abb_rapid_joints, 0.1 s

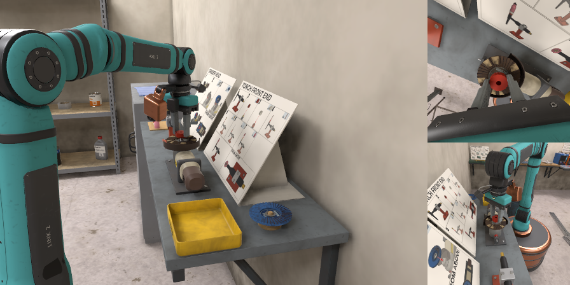R joints -58 -1 99 0 82 -167, 371 503 125, 0 0 -100, 72 -70 0, 35. Camera 316 -581 445, 14 94 -31, 99 -15 0
MoveAbsJ [-58.3,-0.6,98.9,0.1,81.5,-167.5], vmax, fine, tool0;
g_MoveTo 35.3;

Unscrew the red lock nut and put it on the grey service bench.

MoveAbsJ [-58.4,-0.5,98.7,0.1,81.7,-168.0], vmax, fine, tool0;
g_MoveTo 25.5;
